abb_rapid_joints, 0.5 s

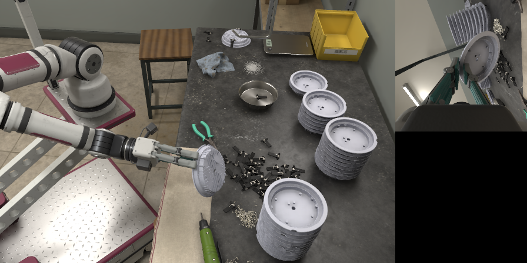R joints -18 -66 -116 136 -55 -36 80, 367 -520 170, 62 -78 -5, 22 24 -95, 8. Torso joints 300. Camera 27 -955 855, 45 53 -72, 77 -64 0
MoveAbsJ [-17.9,-66.5,-115.7,135.9,-55.5,-36.5,80.2], vmax, fine, tool0;
g_MoveTo 8.5;
Set_torso [300.4];

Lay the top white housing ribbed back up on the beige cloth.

MoveAbsJ [-15.7,-67.9,-117.9,132.8,-73.8,-32.3,77.4], vmax, fine, tool0;
g_MoveTo 0.0;
